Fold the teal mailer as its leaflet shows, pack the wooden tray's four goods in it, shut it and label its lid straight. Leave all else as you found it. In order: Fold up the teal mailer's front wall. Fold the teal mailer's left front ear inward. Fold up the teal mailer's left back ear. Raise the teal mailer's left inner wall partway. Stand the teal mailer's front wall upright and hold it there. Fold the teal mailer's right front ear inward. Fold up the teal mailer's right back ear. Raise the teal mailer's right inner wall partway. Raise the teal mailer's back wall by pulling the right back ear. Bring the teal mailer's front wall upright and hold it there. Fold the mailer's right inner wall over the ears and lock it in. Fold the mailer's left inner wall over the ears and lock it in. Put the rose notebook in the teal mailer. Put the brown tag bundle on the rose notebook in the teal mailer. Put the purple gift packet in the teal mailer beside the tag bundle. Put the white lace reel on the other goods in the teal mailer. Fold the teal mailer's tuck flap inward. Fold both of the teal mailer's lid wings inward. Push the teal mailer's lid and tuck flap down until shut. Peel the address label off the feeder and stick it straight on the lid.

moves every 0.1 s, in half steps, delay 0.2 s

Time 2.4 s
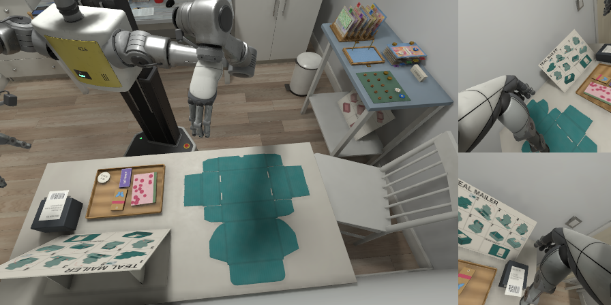C559 R347631320500600500480500402103t509490633i525612635m507613635r489613631e268584372 L482614349500600500520500598104t509510633i525388635m507387635r489387631e512629427

R497474503e502472496 L498472504e500470503
R497484503e503484497 L498482501e501482502
R498492501
hold
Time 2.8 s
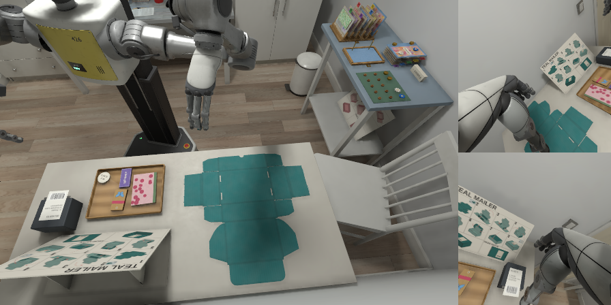C559 R347624321500600500480500402103t509490633i525612635m507613635r489613631e268576372 L481607349500600500520500598104t509510633i525388635m507387635r489387631e512621428

L498496504
hold
hold
hold
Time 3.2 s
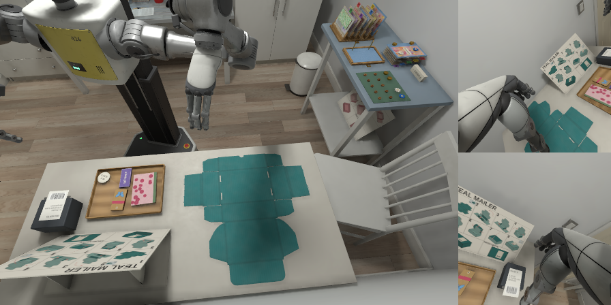C559 R347624320500600500480500402103t509490633i525612635m507613635r489613631e268575372 L482607349500600500520500598104t509510633i525388635m507387635r489387631e512620428

B499504501
B498510503
B496516505
B495522507
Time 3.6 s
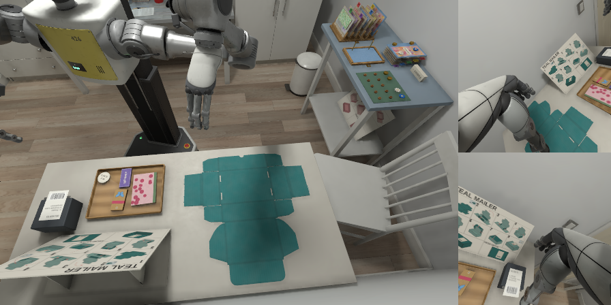C559 R348624320500600500480500402103t509490633i525612635m507613635r489613631e269575372 L482606349500600500520500598104t509510633i525388635m507387635r489387631e512620428

B493528508
B492534509
R498498504 B491539511
B490543513
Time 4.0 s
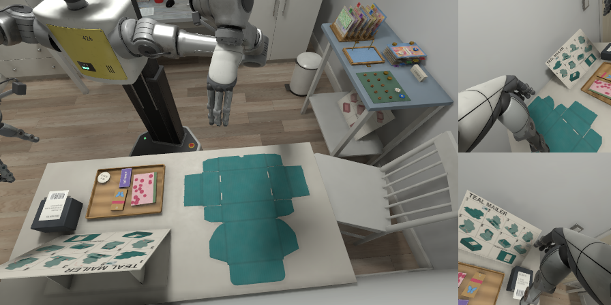C559 R362624320500600500482500402103t509490633i525612635m507613635r489613631e280575370 L496607352500600500518500598104t509510633i525388635m507387635r489387631e522620431

B488547514
B487552515
B487556516
B486558518
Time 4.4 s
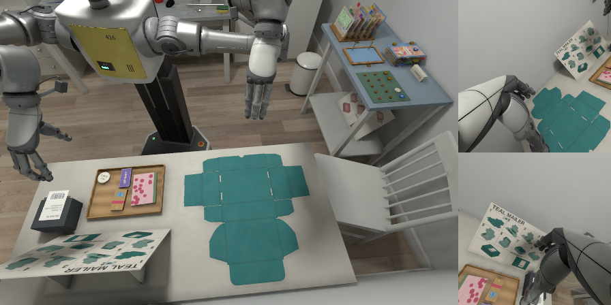C559 R387624321500600500486500401103t509490633i525612635m507613635r489613631e303575368 L520607358500600500514500599104t509510633i525388635m507387635r489387631e542620438

B485560518
B485562518
B485563518
B484564519
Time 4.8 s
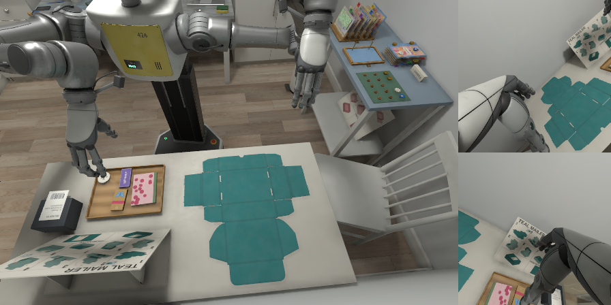C559 R421624324500600500491500400103t509490633i525612635m507613635r489613631e333575366 L552607368500600500509500600104t509510633i525388635m507387635r489387631e569620448

B484564519
B485563519
B485561519
B485560518
